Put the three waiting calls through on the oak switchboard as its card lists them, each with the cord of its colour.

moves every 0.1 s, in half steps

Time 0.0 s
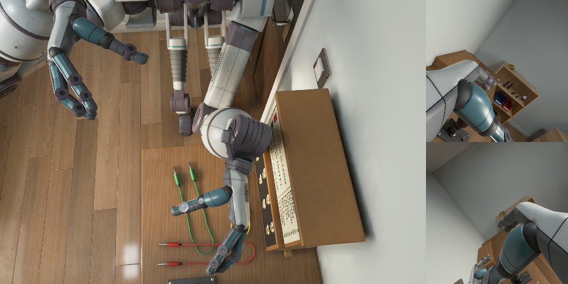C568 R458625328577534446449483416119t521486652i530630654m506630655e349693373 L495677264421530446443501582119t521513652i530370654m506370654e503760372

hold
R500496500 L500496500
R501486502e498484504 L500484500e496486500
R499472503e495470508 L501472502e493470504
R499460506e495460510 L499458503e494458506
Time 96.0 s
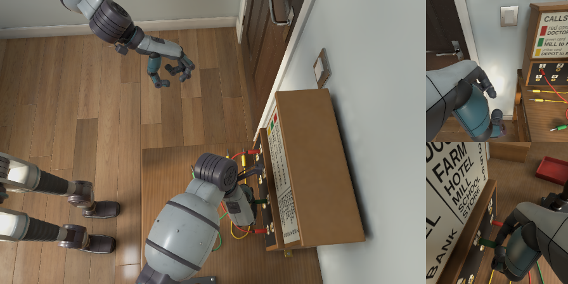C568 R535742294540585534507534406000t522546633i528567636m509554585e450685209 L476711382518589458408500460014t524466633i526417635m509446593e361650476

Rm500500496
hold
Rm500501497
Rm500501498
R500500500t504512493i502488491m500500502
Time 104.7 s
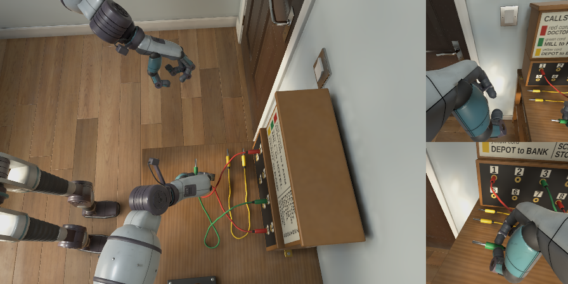C568 R493758320503588547600501491000t523542634i528568636m509556578e432696187 L476712382518589458408500460014t524466633i526417635m509446593e361650476

R509474515498538501500t503516493i503485491
R514472515498538501500t503517492i504484490
R515474517499536503500
R516478518499536503500
R518484522498538501500
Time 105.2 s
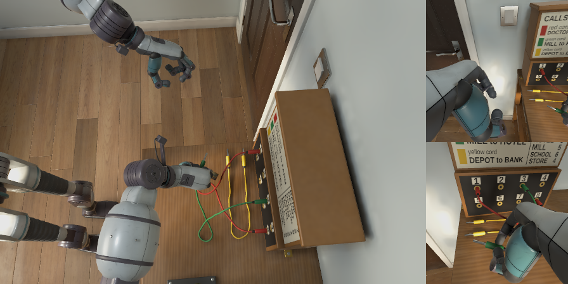C568 R497751324517588544591504458000t524542634i527568636m509556578e437702200 L476712382518589458408500460014t524466633i526417635m509446593e361650476

R519490523497538502500e538500573
R522498524497538502500e545482573
R524506523498538501500e544476572
R524512520499538503500e539478570
R527514517499536503500e534478571
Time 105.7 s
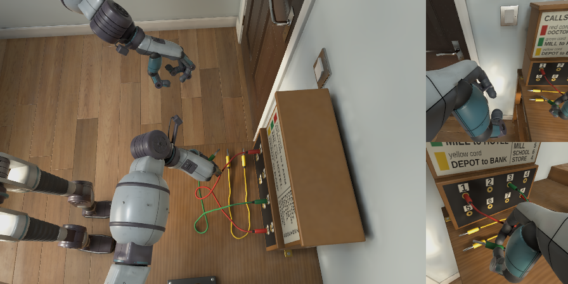C568 R503751329530589536571505429000t524542634i527568636m509556578e447699218 L476712382518589458408500460014t524466633i526417635m509446593e361650476

R527512514498536501500e530476568
R528512511498538501500e528476568
R528512511499538503500e525476567
R530512510499536503500e523476564
R530512507499536503500e520478563
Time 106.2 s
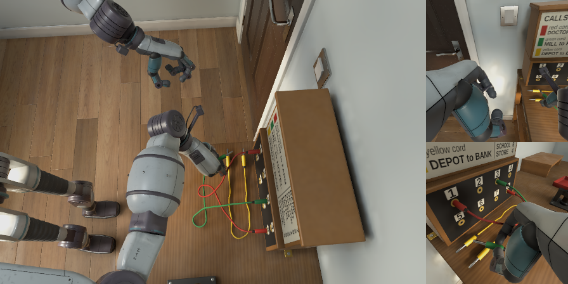C568 R511755332538589524543506410000t524542634i527568636m509556578e454693235 L476712382518589458408500460014t524466633i526417635m509446593e361650476

R530512507499536503500e517478562
R530508507500536500500e514476562
R528508507500534500500e512476558
R522508505501528502500e509480549
R517506504501520502500e505486535
